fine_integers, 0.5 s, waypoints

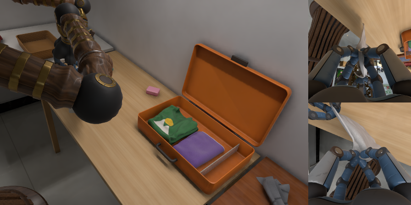R 552 21 311, 9 35 -93, -44 -83 -35, 4, tips 0 -14 175, 14 1 175, -6 9 174, -9 -4 172. L 645 171 247, -34 -45 -83, 91 8 -41, 6, tips 0 13 174, 12 -2 173, 2 -12 174, -10 3 173. Base. Camera 248 -861 850, 52 59 -61, 79 -61 8
55243,2066,31096,-26959,6475,-89,372,0,-1382,17503,1387,122,17452,-563,949,17385,-946,-385,17205,64483,17070,24719,19109,22806,-9069,565,0,1335,17447,1195,-211,17310,206,-1190,17401,-1032,318,17294,0,0,0

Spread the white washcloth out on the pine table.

55088,1678,28472,-28019,5937,-1904,20,0,114,16506,-993,34,15890,25,-1271,15771,785,18,15950,66015,17310,26079,19661,22777,-5728,0,0,17,16583,-876,-11,15977,25,1007,15887,896,-40,15971,-1,-5,-2
